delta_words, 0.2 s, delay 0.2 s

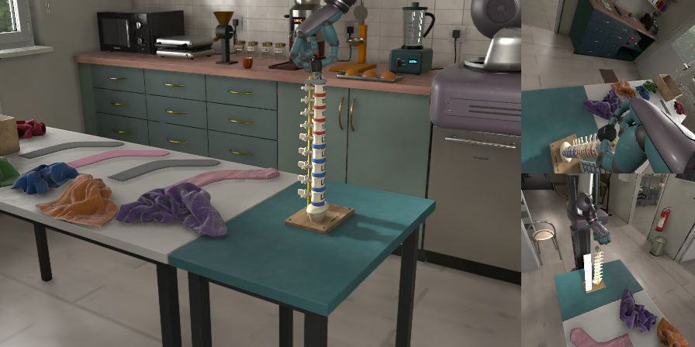R 116 190 1284, 8 100 1, -99 8 -11, 11, tips 17 28 107, 18 64 108, 7 45 63, -10 42 56, -22 41 51. Base. Camera 561, 0 32 95, 100 1 0

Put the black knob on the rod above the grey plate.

R right 12 up 3 away 23 tipnear 1 ccw 8 tipleft 4 close 11t500506497i501493497m500500500r500499500l501499501 B500500500
